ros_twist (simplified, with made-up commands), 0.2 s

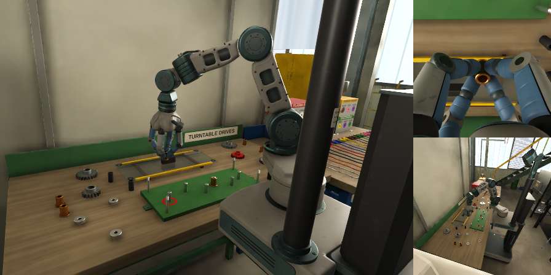R 486 183 112, 9 0 -100, 71 71 6, 14, tips 0 -16 157, 17 0 157, 0 17 157, -16 0 157. Base. Camera -291 566 443, 77 -56 -30, -57 -82 6

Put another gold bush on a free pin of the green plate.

twist: {linear: {x: -0.215, y: -0.087, z: 0.003}, angular: {x: 0.00, y: 0.00, z: 0.00}}
gripper: {position: 0.000}
thumb: {thumb_x: 0.000, thumb_y: 0.000, thumb_z: 0.000}
index: {index_x: 0.000, index_y: 0.000, index_z: 0.000}
middle: {middle_x: 0.000, middle_y: 0.000, middle_z: 0.000}
ring: {ring_x: 0.000, ring_y: 0.000, ring_z: 0.000}
cmd_vel: {linear: {x: 0.000, y: 0.000}, angular: {z: 0.00}}
